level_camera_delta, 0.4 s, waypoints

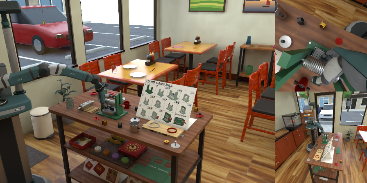R -219 779 1786, 70 55 46, -37 83 -42, 57, tips 15 11 124, 24 83 126, 7 82 126. Base. Camera 878, -1 36 93, 100 2 0

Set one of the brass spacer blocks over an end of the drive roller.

R492495495500500500498t500503501i500497500m500497500 B500500500
